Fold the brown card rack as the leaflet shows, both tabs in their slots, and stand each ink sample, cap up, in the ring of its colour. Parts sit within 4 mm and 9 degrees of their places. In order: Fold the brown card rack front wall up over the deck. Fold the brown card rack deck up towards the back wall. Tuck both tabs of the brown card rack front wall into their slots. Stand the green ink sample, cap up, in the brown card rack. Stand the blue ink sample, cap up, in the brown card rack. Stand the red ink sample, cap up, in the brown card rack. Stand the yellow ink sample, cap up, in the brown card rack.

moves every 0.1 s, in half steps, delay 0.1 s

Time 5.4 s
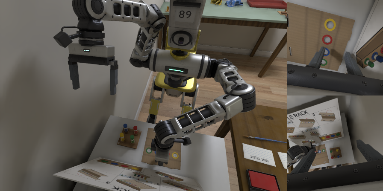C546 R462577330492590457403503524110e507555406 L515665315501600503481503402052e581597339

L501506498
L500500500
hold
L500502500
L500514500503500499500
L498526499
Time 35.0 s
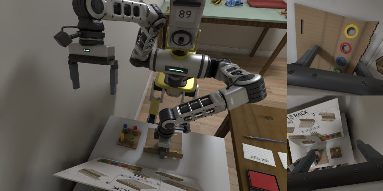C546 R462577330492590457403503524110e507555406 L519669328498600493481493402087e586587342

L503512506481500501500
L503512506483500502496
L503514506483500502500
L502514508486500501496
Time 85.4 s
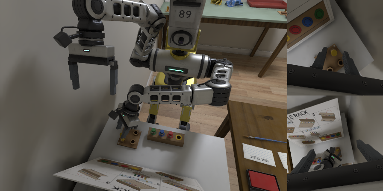C546 R462577330492590457403503524110e507555406 L471650337464591479452501588042e563597346

L503528499
L500518500
L500510500
hold
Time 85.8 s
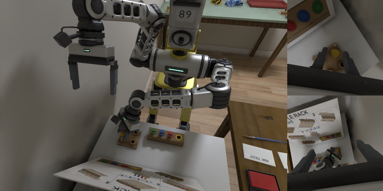C546 R462577330492590457403503524110e507555406 L471657337463591480452500588042e564599345

hold
L498500499500498500471
hold
L500500500
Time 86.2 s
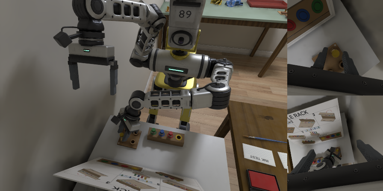C546 R462577330492590457403503524110e507555406 L471657337463591480451500587024e564599345

hold
L500496500
L500476500500502500496
L502450501
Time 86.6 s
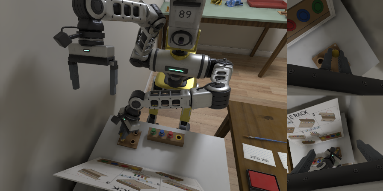C546 R462577330492590457403503524110e507555406 L471656337463591480451500587017e563599345

L506426501
L516416500
L548436499
L580466500
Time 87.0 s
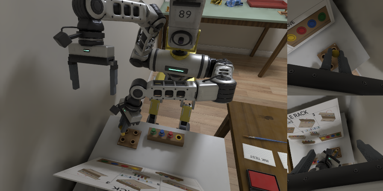C546 R461577330492590457403503524110e507555406 L474640337463590480452500588017e566593346

L596486499
L599496501
L599502501e597488489
L600504499
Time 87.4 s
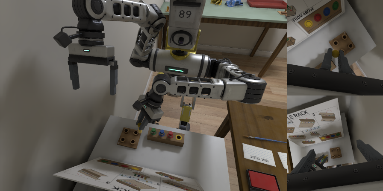C546 R462577330492590457403503524110e507554406 L495637337462590479452500588017e585589341

L602502500
L602502500
L602502500
L600504499
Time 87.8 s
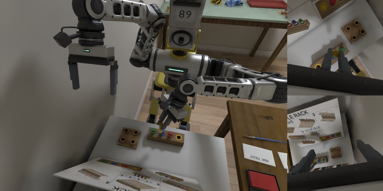C546 R462577330492590457403503524110e507554406 L518637337462590479452500588017e608589341

L593518500
L580536500e575524522
L548548499
L518546501
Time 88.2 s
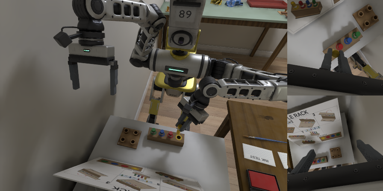C546 R462577330492590457403503524110e507554406 L536642337462590479452500588017e628594345

L504530502
hold
hold
hold
L497504496
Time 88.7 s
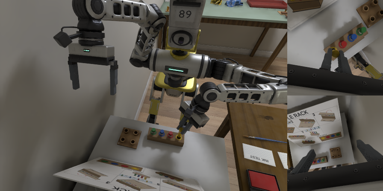C546 R462577330492590457403503524110e507554406 L538648337463591480452500588017e630597345

L497508494
L497514496
L500516500
L500510500
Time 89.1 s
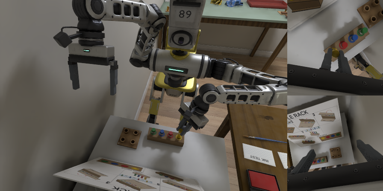C546 R462577330492590457403503524110e507554406 L537649336463591480452500588017e630597345

L500504500
hold
hold
L500518500
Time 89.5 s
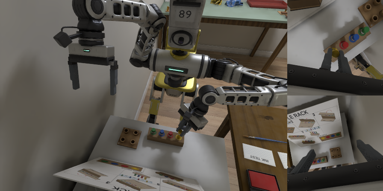C546 R462577330492590457403503524110e507554406 L537651336463591480452500588017e630598345

L500534500
L500534500
L500522500
L501514498
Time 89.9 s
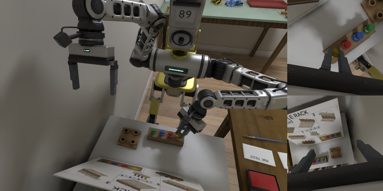C546 R462577330492590457403503524110e507554406 L537657336463591480452500588017e629601344

L501508498500498500514
hold
hold
hold
L499494502
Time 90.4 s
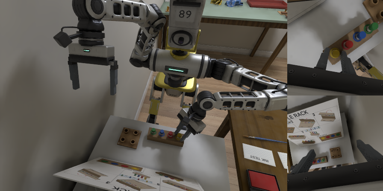C546 R462577330492590457403503524110e507554406 L537658336463591479451500587031e629602343

L501472503
L502448505500500500509
L506434519e506464514
L509430539500502500521e506458519
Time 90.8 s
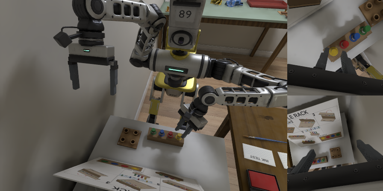C546 R462577330492590457403503524110e507554406 L537651337463591479451500587040e630599344

L511436556
L516448563501500498507
L514460555
L509472539500500500500
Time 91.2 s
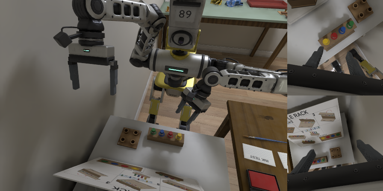C546 R462577330492590457403503524110e507554406 L540637349463591479451500587060e632591348

L505488521
hold
L500500500
hold
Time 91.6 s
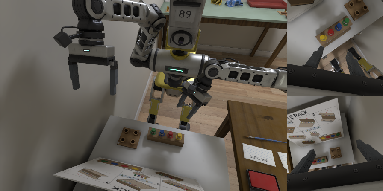C546 R462577330492590457403503524110e507554406 L541635353463591479451500587060e632589350

hold
hold
hold
hold
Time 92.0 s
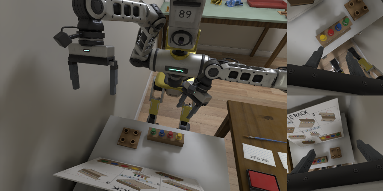C546 R462577330492590457403503524110e507554406 L541635353463591479451500587060e632589350

hold
hold
hold
hold
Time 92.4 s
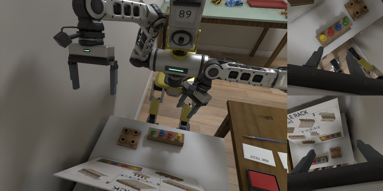C546 R462577330492590457403503524110e507554406 L541635353463591480451500587060e632589350

done
